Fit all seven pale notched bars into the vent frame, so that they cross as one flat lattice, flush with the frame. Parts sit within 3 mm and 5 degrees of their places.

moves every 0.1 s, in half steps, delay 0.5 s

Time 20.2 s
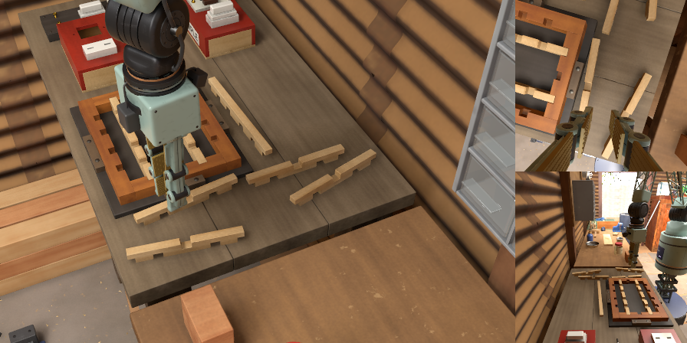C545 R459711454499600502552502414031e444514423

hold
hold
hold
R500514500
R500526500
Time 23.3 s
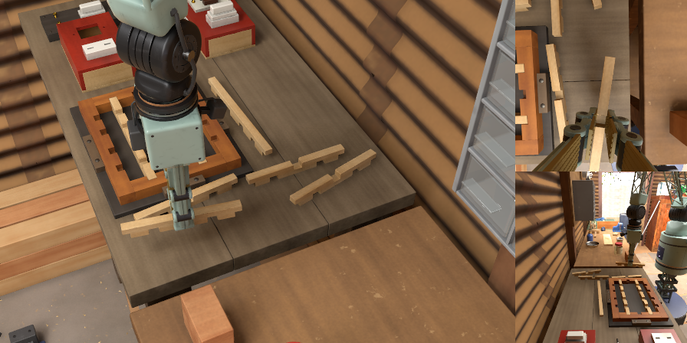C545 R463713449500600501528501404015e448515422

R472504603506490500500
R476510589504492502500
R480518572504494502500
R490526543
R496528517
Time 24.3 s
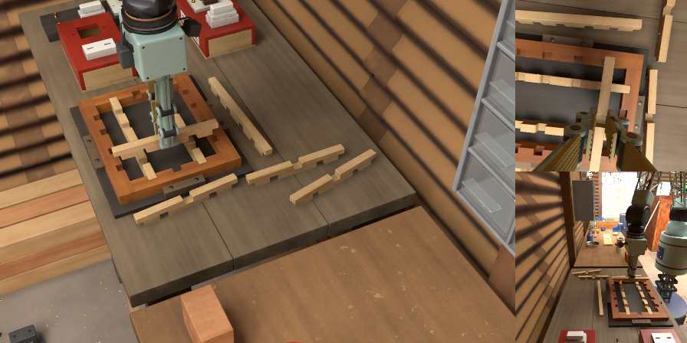C545 R451714496500600498542498409015e432527443

hold
R501508502500498500500
R503514500500496500500
R503518500
R500516500
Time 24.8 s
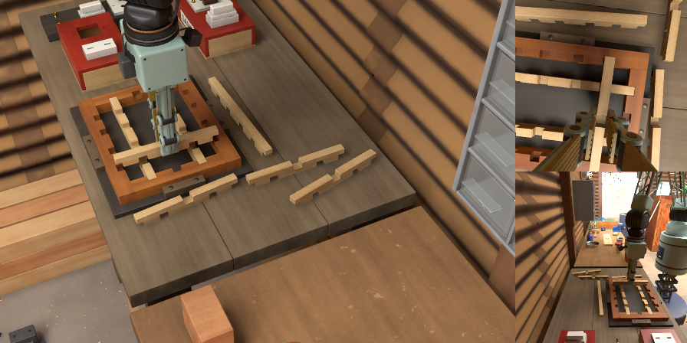C545 R451718496500600500542500409015e433529445

R499518498
R499518498
R500518500
R500516500
R500512500
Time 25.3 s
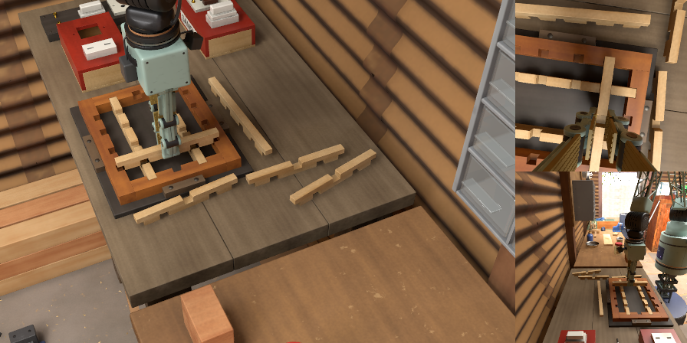C545 R452721496500600500544500410015e434531446

R500504500
hold
hold
R500502500500500500510
hold
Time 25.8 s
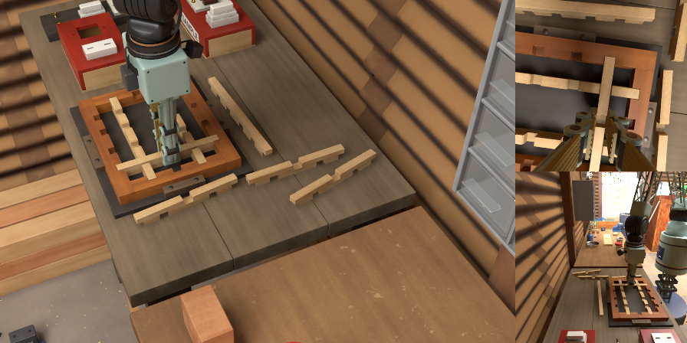C545 R452725496500600500544500410015e435534449

hold
hold
hold
hold
R500488500
R500470500
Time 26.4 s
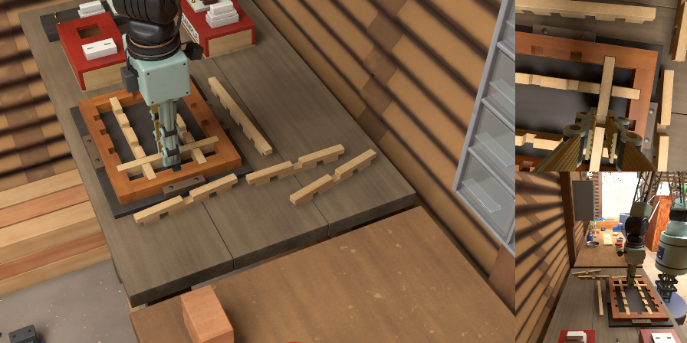C545 R452726496500600500543500410019e435534449

R499448490
R499432477500498500500
R498436449500494500500
R497460416498492501500
R495486396498492501500
R496498388498492501500
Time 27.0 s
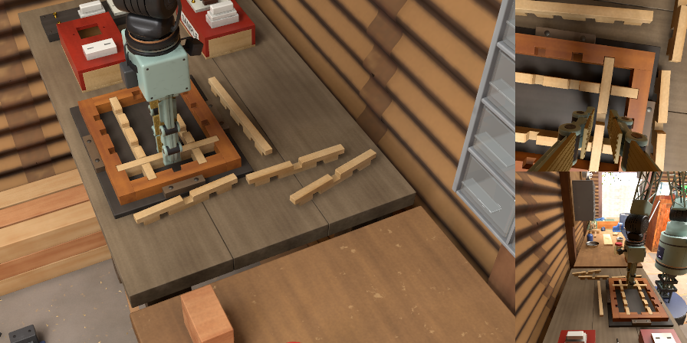C545 R452722496500600500543500410026e435532447

R495506399497492500500
R496520419497492500500
R497530447
R499536474
R499528496496500501500
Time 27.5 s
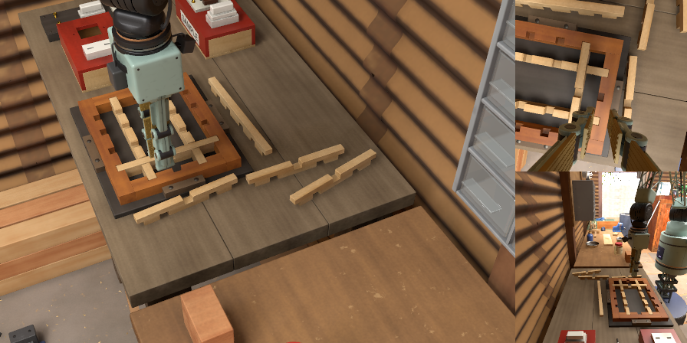C545 R451711478500600501548501412026e433519434

R498516501
R500504500
hold
hold
R500512500
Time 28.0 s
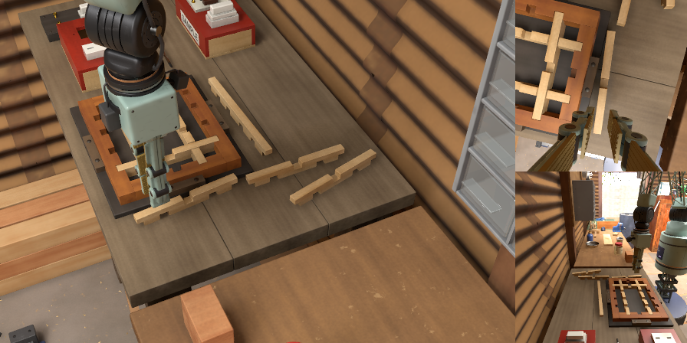C545 R450717462500600501552501415026e437518431

R500524500
R501538502
R500540500
R500536500
R500526500
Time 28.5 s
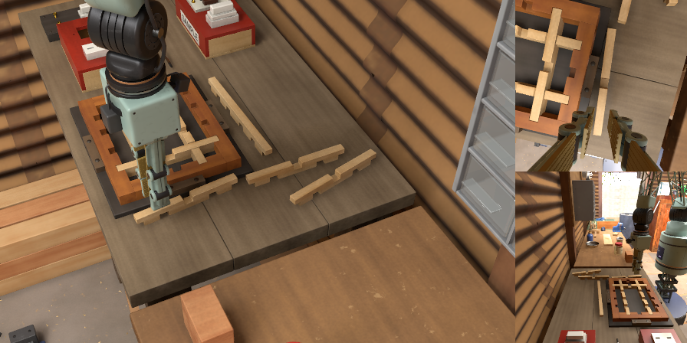C545 R450718462500600500552500415026e438520433

R499514498
R500506500
hold
hold
R500500500500500500475
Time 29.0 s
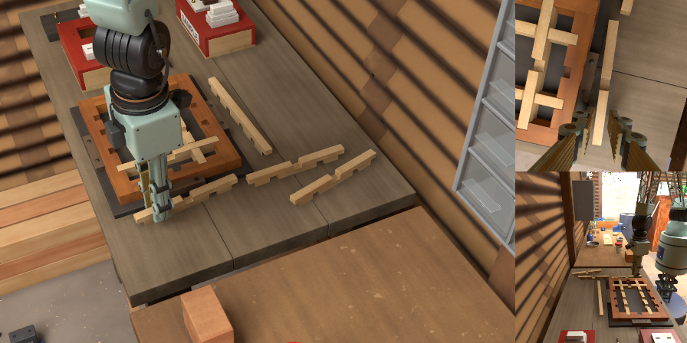C545 R450727463500600500552500415026e440527440

hold
hold
hold
hold
hold
R502498499
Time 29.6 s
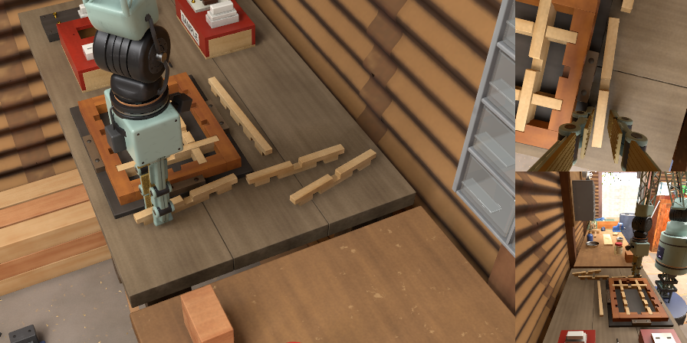C545 R450728463500600500552500415026e441528441

R506494492
R510492484
R510498481
R510506484
R507508489
hold
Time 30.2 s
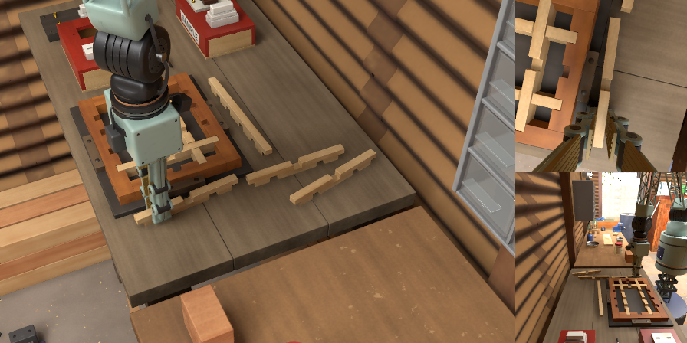C545 R450728462500600500552500415015e441528441

hold
hold
R500500500500500500515
hold
hold
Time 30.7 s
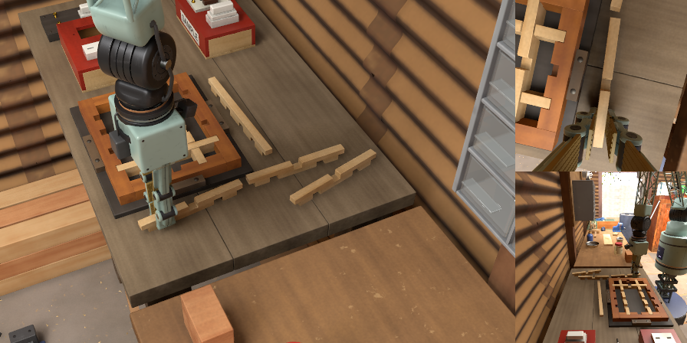C545 R453728459500600500552500415015e444528439

hold
hold
hold
R501500502
R514500507
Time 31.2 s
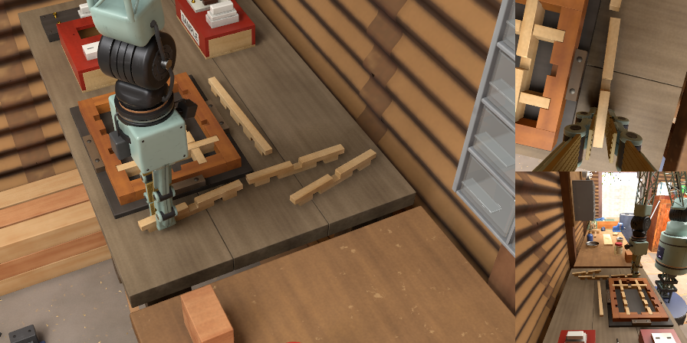C545 R453728459500600500552500415016e444528439

R527500516
R543500526
R550500534
R546500526
R534500521
R519500513
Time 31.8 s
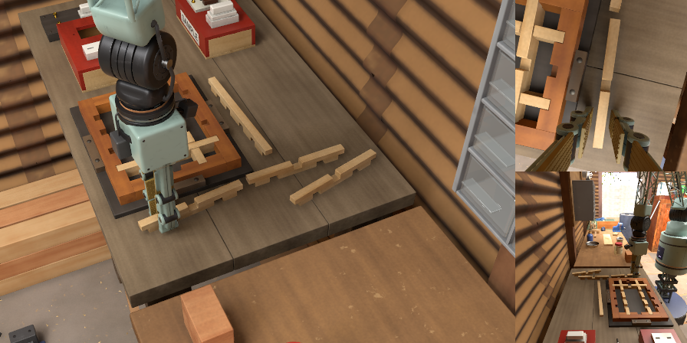C545 R453728459500600500552500415030e444528439

hold
hold
hold
R500500500500498500470
hold
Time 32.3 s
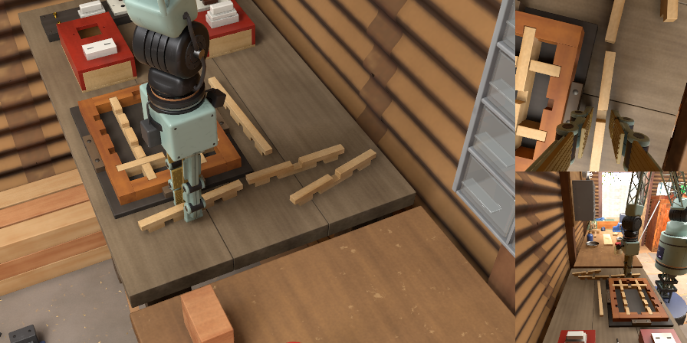C545 R464728466499600500552500415030e450530438

R502500499500500500500
hold
R500500500
hold
R500490500
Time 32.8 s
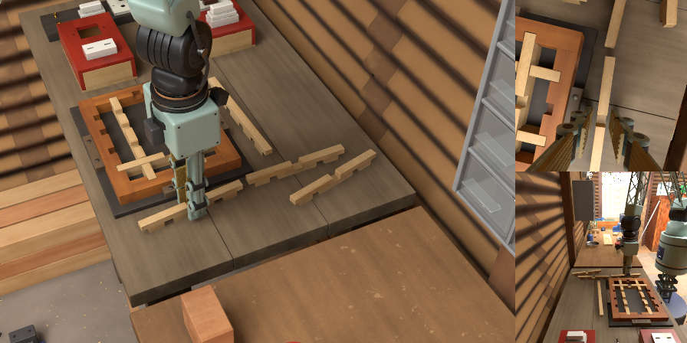C545 R465728466500600500552500415030e450530438

R500470500
R497446505
R493424514
R482426537499502498500
R469448569500504500500
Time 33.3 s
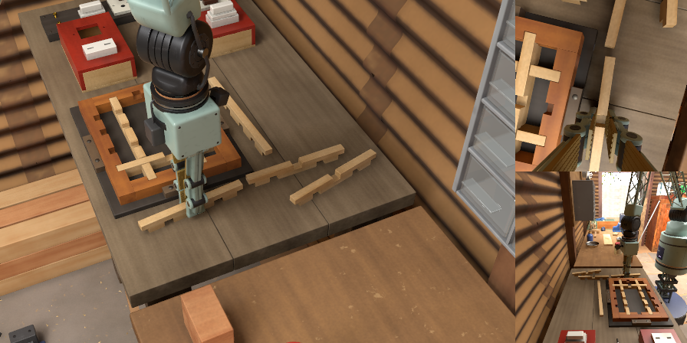C545 R465728466500600500552500415015e450530438

R459476593498506501500
R454492603498506501500
R452498604501506502500
R452502604504506502500
R454506597504506502500
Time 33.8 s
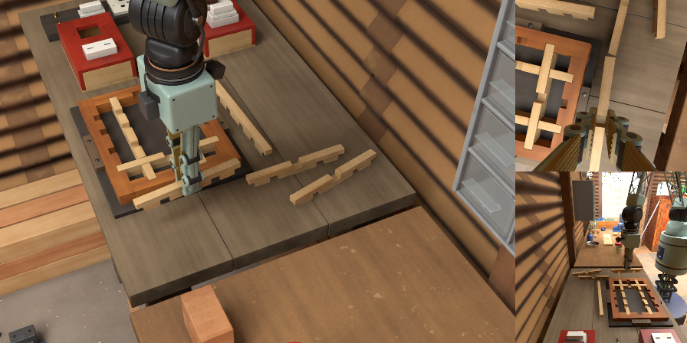C545 R463714469500600501552500415015e444520431

R458512586506506500500
R470520560
R486528530
R497530508
R500528500
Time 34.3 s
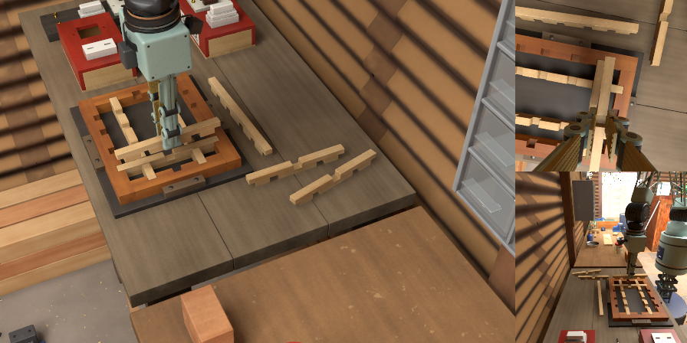C545 R452711494500600498547498412015e432524440

R500518497
hold
hold
hold
R500508500500502500500
